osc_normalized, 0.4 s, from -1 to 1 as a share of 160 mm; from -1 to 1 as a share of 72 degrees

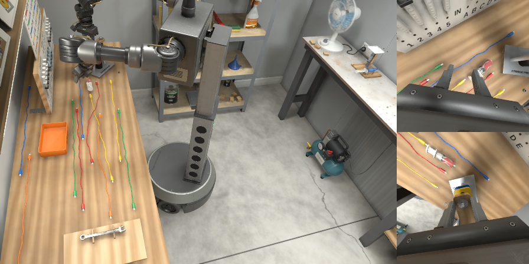R 634 -96 1058, 0 0 -100, 98 -18 0, 36. L 600 118 973, 45 -12 -88, -26 -97 0, 43. Base. Camera -222 1304 2050, 7 -68 -73, -97 -22 12

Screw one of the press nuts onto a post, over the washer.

[-0.023, -0.107, 0.143, 0.000, 0.002, 0.022, 0.56, 0.000, 0.000, 0.000, 0.000, 0.000, 0.000, 0.21, 0.000, 0.000, 0.000]
